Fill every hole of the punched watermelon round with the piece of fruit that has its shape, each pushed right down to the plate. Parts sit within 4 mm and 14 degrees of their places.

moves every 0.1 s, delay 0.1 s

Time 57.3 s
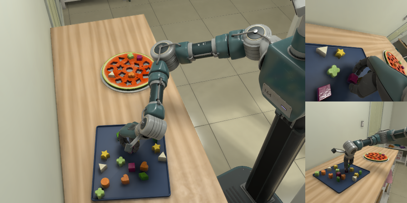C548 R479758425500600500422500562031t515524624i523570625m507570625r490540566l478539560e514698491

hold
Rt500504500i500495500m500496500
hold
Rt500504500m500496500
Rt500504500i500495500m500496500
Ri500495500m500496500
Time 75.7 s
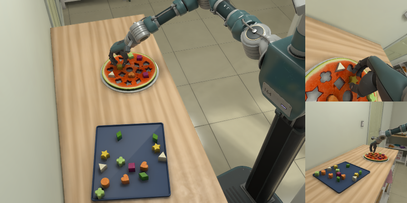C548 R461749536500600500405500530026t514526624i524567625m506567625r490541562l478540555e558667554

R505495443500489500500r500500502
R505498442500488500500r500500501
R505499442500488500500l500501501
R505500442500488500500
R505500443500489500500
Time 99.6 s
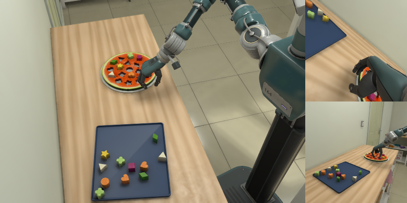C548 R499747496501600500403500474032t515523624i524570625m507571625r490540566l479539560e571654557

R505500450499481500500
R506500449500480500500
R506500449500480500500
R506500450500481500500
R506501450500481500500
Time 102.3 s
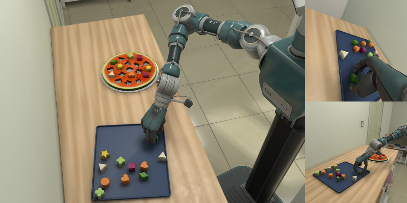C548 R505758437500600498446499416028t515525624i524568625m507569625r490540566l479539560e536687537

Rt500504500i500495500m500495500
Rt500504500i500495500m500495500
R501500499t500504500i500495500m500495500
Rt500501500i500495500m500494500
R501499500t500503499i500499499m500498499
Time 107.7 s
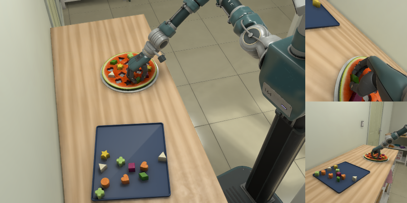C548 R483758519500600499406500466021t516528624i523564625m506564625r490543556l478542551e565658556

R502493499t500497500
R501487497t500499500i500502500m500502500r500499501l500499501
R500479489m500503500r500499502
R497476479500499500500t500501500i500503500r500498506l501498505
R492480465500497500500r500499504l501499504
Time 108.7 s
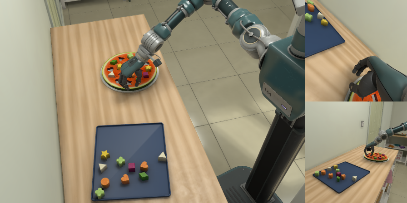C548 R476747492500600499408500460026t515526624i524568625m506567625r490540565l478539559e555667552

R487500448500496500500r500500501
R487500448500496500500
R487500448500496501500e468523476
R487499449500496501500e469521473
R487498448500496501500
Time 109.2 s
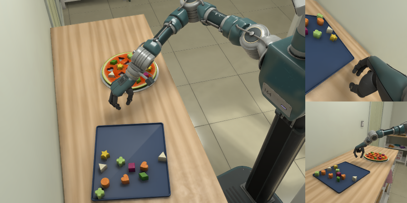C548 R468747465500600499412499453026t515526624i524568625m506567625r490540566l478539559e538680540

R488500449500496500500
R487500449500495500500
R487500449500495500500
R487501448500496501500
R488502449500496501500
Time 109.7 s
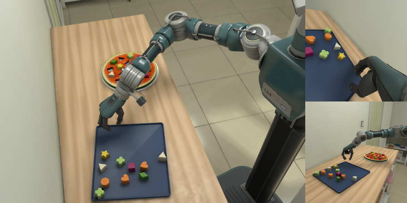C548 R461747437500600499416500446026t515526624i524568625m506567625r490540566l478539559e523691520

R489504455
R491506463500498501500e486506467
R494508475
R498508486
R500505494
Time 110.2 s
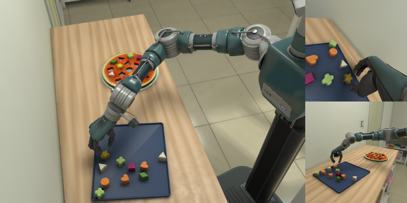C548 R456750417499600500418499442026t515526624i524568625m506567625r490540566l478539559e517695505

R501501498500500500500
hold
hold
R502503500
R502507500499499500500
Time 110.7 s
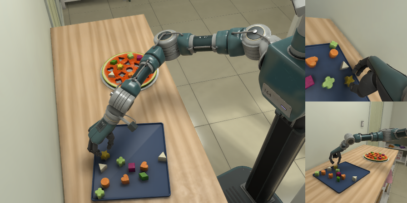C548 R456751417499600500418499442026t515526624i524568625m506567625r490540566l478539559e517695505

R502510500
R502512500
R502511500
R502508500
R501504500
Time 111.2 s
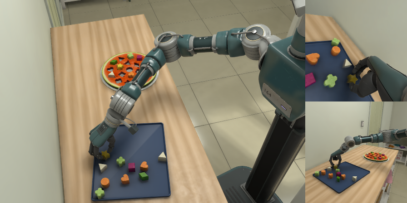C548 R456757417500600499419499442026t515526624i524568625m506567625r490540566l478539559e517697504

hold
hold
hold
Rt500504500i500496500m500496500
hold
hold
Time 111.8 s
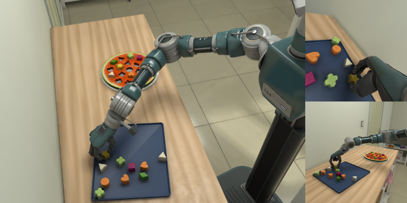C548 R456758417500600499419499442021t516529624i524565625m506565625r490540566l478539559e517698504

Rt499503500i500496500m500496500
Rt499503500i500496500
Rt500498500i500496500m500499500
Rt500499500i500499500
Rt501505499m500498500r500500499
Rt501510498i499497499m500496499r500500497l501500497
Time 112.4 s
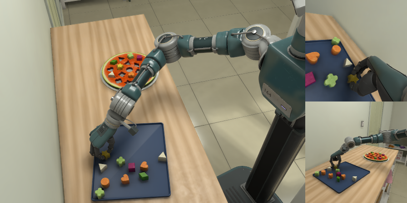C548 R456758417500600499419499442019t515528624i524561625m506563625r490540566l478539559e517698504

hold
Ri499495498m500496498r500500497
Rt500507498r500500497l501500498
Rl500500498
Ri500496499r500500497l500500498
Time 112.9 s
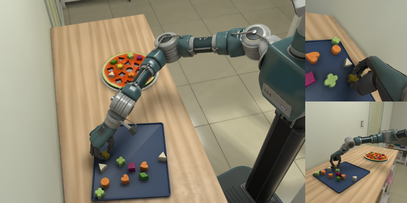C548 R456758417500600499419499442016t515531624i523561625m506561625r490540562l479539556e517698504

R502496499r500500497l500500498
R502490499
R502481502r500501498l500501498
R503472506
R505470517500502500500
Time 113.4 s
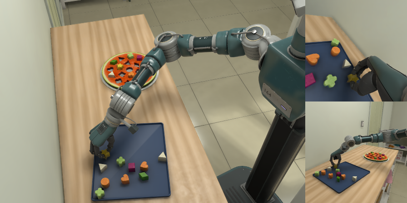C548 R456752418500600499419499442015t515531624i524561625m506561625r490540558l479540553e517695506

R507476534500505500500r500501499l500501499
R509485547500508500500
R510492551500509500500
R511496551500509500500r499501499
R511498551500510500500e522482536
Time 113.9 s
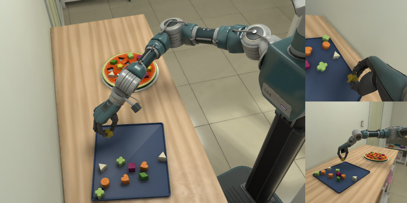C548 R459743439499600498412498452015t515531624i524561625m506561625r490541557l478541552e526689525

R510498551500510500500e524482534
R510498551500510500500
R510500551501510499500
R510499551501509499500
R510499551500509500500
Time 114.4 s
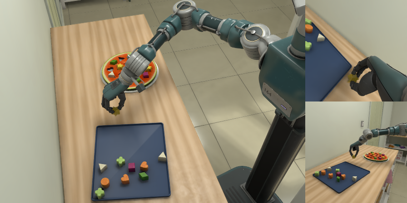C548 R464743466500600499405499469015t515531624i524561625m506561625r490542557l478541552e540679542

R510499551500510500500
R510500552500510500500
R510500551500510500500
R510500551500510500500
R510502551501510499500
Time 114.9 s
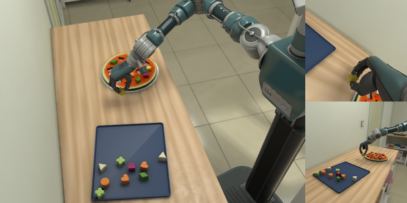C548 R468743494499600498401499486015t515531624i524561625m506561625r490542557l478541552e554667552

R509504548501509499500
R509507541500506500500
R506509531500504501500e511495504
R504510519
R502507508
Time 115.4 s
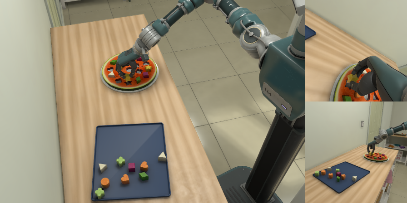C548 R472747516500600498400500498015t515531624i524561625m506561625r490542557l478541552e562662555

R502504502
hold
hold
hold
hold
R501502499
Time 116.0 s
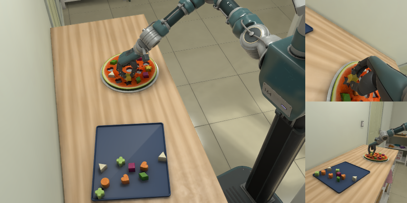C548 R472749517500600499400500498015t515531624i524561625m506561625r490542557l478541552e562662555

R501506499500500499500
R501509500
R501510500
R501511499
R501510499
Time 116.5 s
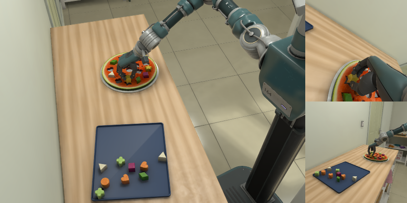C548 R472753517501600499400501498015t515531624i524561625m506561625r490542557l478541552e560663554

R501509499
R501508500
R502509500
R501509500t500509498i499496499m500496499r500501499l500500499
R501507500t501510498i498495499m500495499
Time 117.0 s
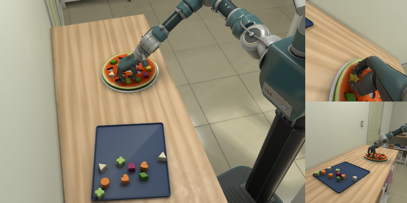C548 R472757517500600499400500498015t515531624i524561625m506561624r490542557l478541552e558665554

hold
R502503500500500500500t501511497
Rm500496498
hold
Rt501508498i500496499m500497499
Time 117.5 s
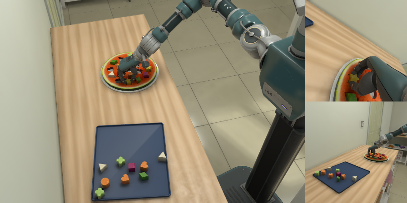C548 R472758517500600498400500498015t515531624i524560625m506561625r490543556l478541551e558665554

Rt500503500i500499500m500499500
R501501500t500499500i500501500m500500501
Rt500499500i499502500m500501500
R501500499t500498500i499502500m500502500
Rt500498500i500503500m500503500
Rt500494500i500508500m500508500r500499501l500499501
Rt500493500i500510500m500510500r500497503l501498503
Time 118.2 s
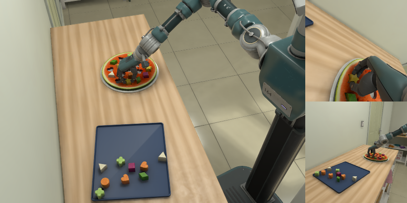C548 R472758517500600498400500498022t515527624i523564625m506564625r490542556l478541551e558665554

R502498500t500496500m500507500r500498506l501498505
R502493499i500503500r500499504
R502486498i500499500r500500503
R502479489500499500500m500499500r500500502l500500502
R502476478500498500500r500500502
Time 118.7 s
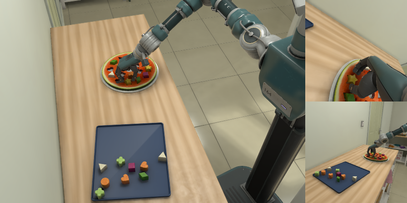C548 R472753516500600498400500498033t515523624i523571625m506571625r490540562l478539556e560663554

R501480464500494500500r500500502
R500487452500490500500r500500502l501500502
R500494446500488500500r500500502
R500497445500488500500r500500502
R500498445500489500500r500500502l500500501
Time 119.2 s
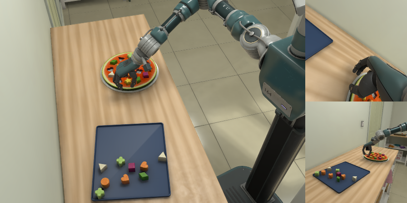C548 R472747492501600499402500481032t515523624i523570625m506570625r490540565l479539559e553669551

R501499445500488501500
R501500446500488501500
R501500446500488500500
R501500446500488500500
R501500446500488500500e474517476
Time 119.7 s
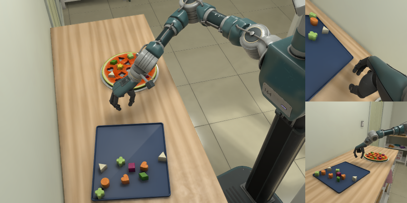C548 R472746465500600499407500462032t515523624i523570625m506570625r490540566l478539559e542678544

R500499446500488501500
R500499446500488501500
R501500446500488500500
R501500446500489500500
R501501446500489500500
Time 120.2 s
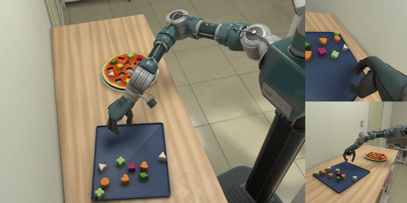C548 R471747434500600499419500441032t515523624i523570625m506570625r490540566l478539559e526689525

R501502447500489501500
R501504452499490501500e483509465
R501507460500493500500
R501508473
R501508485500499501500
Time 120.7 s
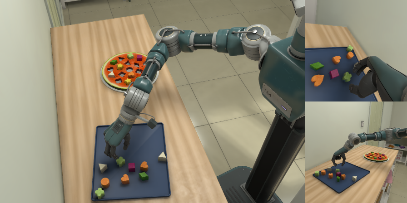C548 R472750411500600500429500430032t515523624i523570625m506570625r490540566l478539559e518695507

R501505494
R502501498499500500500
hold
hold
R501503501
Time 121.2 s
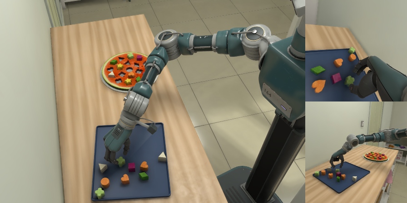C548 R472751409500600499429499430032t515523624i523570625m506570625r490540566l478539559e517696506

R501507501
R501511501
R501512500500499501500
R501511500
R502509500
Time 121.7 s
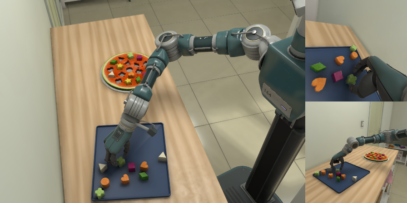C548 R471756410499600499429499429032t515523624i523570625m506570625r490540566l478539559e518698506

R502505499
hold
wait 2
Rt500505500i500495500m500496500
hold
Rm500496500
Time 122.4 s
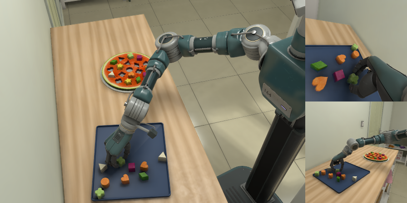C548 R471758410499600499429499429028t515525624i523568625m506568625r490540566l478539559e518699506

Rt500504500i500495500m500496500
Rt500499500i500495500m500496500
Ri501500500m500496500
Rt501505499i500499499m500500499
Rt501511498i500498499m500500499r500500498l501501498
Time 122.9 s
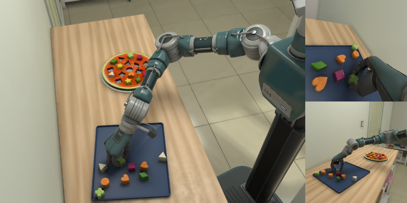C548 R471758410499600499429499429024t515525625i524564626m506563625r490540566l478539559e518699506

Rt501515497i499495499m500498499r500500497
Rt501511497m500496499l501500497
Rt501510497i499493498m500494498r500500497l501500498
Ri499492498r500500497l500500498
Rl500500498
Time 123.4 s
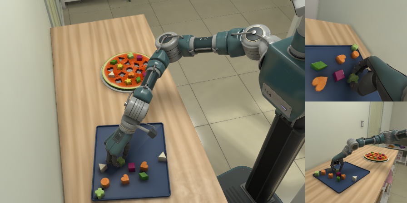C548 R471758410499600499429499429020t515530624i524564625m506565625r490540563l479539556e518699506

Rr500500497l500500498
R501496500
R501490500t501511497i499494498r500501497l500501498
R502480502
R503471506500501500500
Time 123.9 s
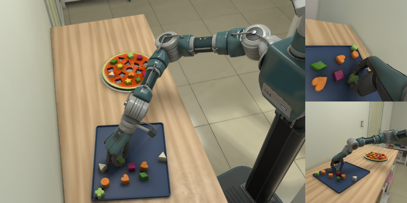C548 R471755410499600499429499429020t515529624i524563625m507564625r490541559l479540553e518697507

R504470520500504500500r500501498l500501498
R505477536500507500500e510483532
R506486549500511500500
R507492553500513500500r499501499l500501499
R508496553500514499500
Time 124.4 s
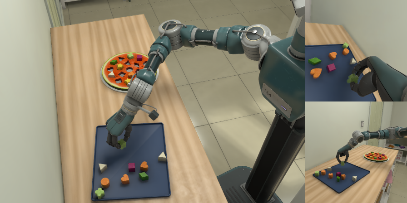C548 R473744427499600499421498439020t515529624i524563625m507564625r490542557l478541551e525689523

R507498553500514500500
R507499553501513500500
R507499553501513500500
R507499553500514500500
R507499553500514499500
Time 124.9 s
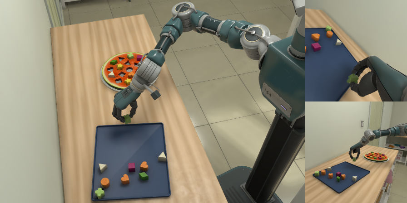C548 R476743456499600499408499460020t515529624i524563625m507564625r490542556l478542551e539680541

R507499553500514499500
R507499553500514500500
R507500553501514500500
R507499553501514500500
R507499553500514500500
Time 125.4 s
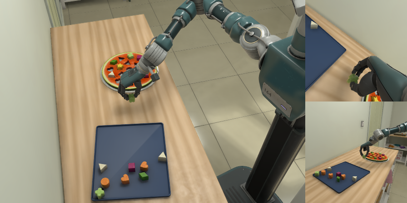C548 R479743485500600499401500485020t515529624i524563625m507564625r490542556l478542551e555667552

R507499553500514500500
R507499553500514500500e525481508
R507499553501514500500e524484507
R507500553501513500500e523485506
R507502553500513499500
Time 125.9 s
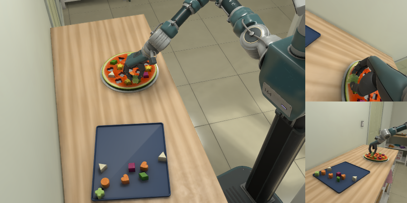C548 R482743513500600499401500511020t515529624i524563625m507564625r490542556l478542551e568657557

R506504550500512500500
R506508543500510500500
R504510532501506500500
R503511519501503500500t502511498r500501500
R502508508
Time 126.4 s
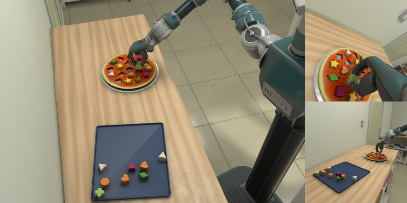C548 R484747536500600500404500528020t515529624i524563625m507564625r490542556l478542551e573653557

R501504501
hold
hold
R501499499
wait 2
R500499499
hold
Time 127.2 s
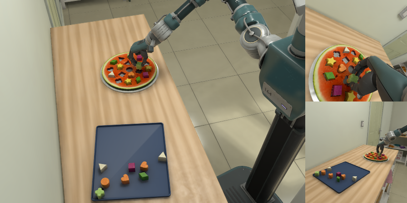C548 R484749537500600500404500528020t515529624i524563625m507564625r490543556l478542551e572653557

hold
hold
R500503499499499500500
R500506499499498500500
R500509499
R500510499
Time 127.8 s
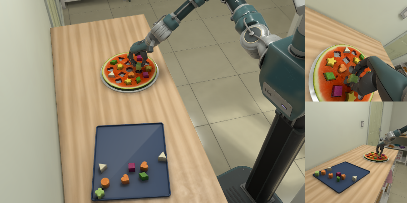C548 R483751537500600499404501526020t515529624i524563625m507564625r490543556l478542551e571654557

R500511499
R501510499
R501509499
R501508499
R501509499
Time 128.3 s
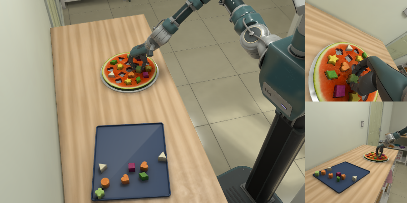C548 R483756537500600499404501526020t515529624i524563625m506564624r490543556l478542551e569657557

R501508499
R501505499
hold
R501503499500500500500
hold
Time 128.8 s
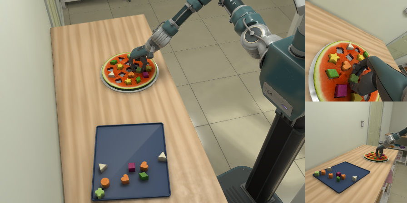C548 R483758537500600499404500526021t515528625i524564625m507564625r490543556l478542551e568657557

Rt501508498i499496499m500497500
Rt500503500i500499500m500499500
R501502499t500499500i500501500m500501500
R501501499t500499500i500501500
R501500499t500498500i500502500m500502500
Rt500498500i500502500m500502500
R501499499i500502500m500502500
R501493499
R502485497t501499500m500499500
R504477488500499500500m500499500r500499502l500499501
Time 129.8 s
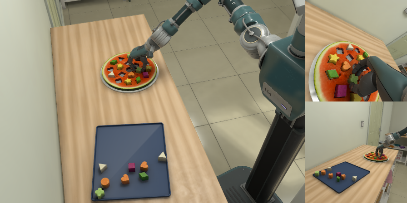C548 R483755537500600499404500526026t515526625i524567625m507567625r490543556l478542551e569656557

R507475476500498500500m500500501r500500503
R509479462500495500500i500501500r500500504l501498505
R511487451500492500500m500501500r500499503l501497505
R512494446500491500500m500501500r500499503l501498506
R513498444500491500500r500497504
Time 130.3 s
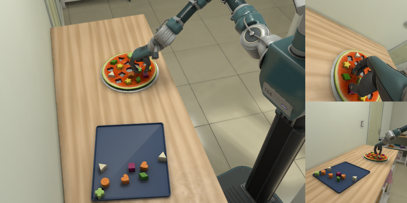C548 R488746517500600499401500516027t515526624i524568625m507567625r490542561l478539556e570655557

R513499444500491500500r500498504l500501503
R513500444500490500500l501500502
R512500444500490500500r500500502
R513500444500491500500
R513500444500491500500
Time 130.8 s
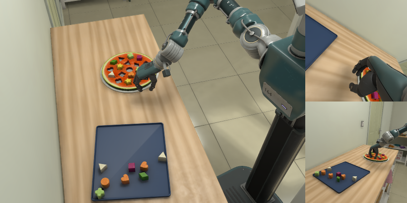C548 R495746487500600499400500499027t515526624i524568625m507568625r490540565l479539559e559664554

R513500445500491500500r500500501
R512500445500490500500
R513500445500490500500
R513500444500491500500
R513500444500491500500e465527469
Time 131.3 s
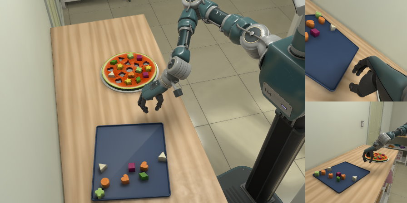C548 R501746458500600499402500482027t515526624i524568625m507568625r490540566l479539560e542680543

R513500444500491500500
R513500445500491500500
R514502445499491500500
R513503446499491500500
R512504451500492500500e479518458
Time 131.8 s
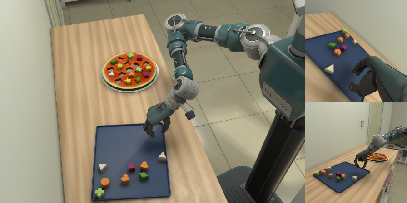C548 R508747428500600499406500466027t515526624i524568625m507568625r490540566l479539560e525694522

R511506458500494500500e483513462
R508508471e491512474
R505509484e497510485
R502506493
R502502498
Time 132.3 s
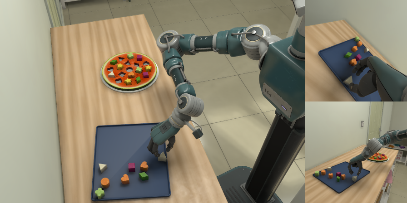C548 R511751415500600499408500461027t515526624i524568625m507568625r490540566l479539560e520699508

hold
hold
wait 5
R502503501501499501500
R502507501
R501511501
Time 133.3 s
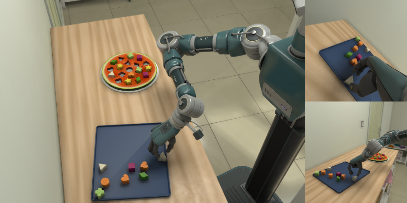C548 R511752415500600499408499460027t515526624i524568625m507568625r490540566l479539560e520700509

R501513500
R501512500
R502508499
R502504499
hold
